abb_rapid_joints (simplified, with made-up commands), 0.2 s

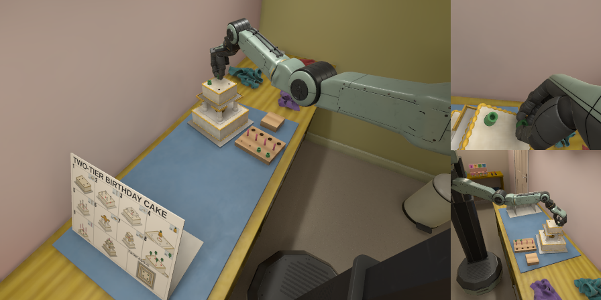R joints -62 66 35 -5 -62 8, 480 767 273, 2 4 -100, 58 81 5, 7, tips 19 41 148, 30 67 150, 8 68 149, -14 51 68. Torso joints 679. Base. Camera -300 294 790, 57 32 -75, 49 -87 -1
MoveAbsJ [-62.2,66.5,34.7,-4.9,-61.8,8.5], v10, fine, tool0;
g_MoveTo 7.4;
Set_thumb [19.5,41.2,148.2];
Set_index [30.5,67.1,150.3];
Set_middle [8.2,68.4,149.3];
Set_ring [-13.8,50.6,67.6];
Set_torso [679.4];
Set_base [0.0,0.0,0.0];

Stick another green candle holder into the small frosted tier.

MoveAbsJ [-62.1,66.7,33.3,-4.9,-60.7,8.5], v30, fine, tool0;
g_MoveTo 0.0;
Set_thumb [20.4,52.8,144.7];
Set_index [29.1,60.5,148.1];
Set_middle [7.8,62.9,147.6];
Set_ring [-13.8,50.7,67.6];
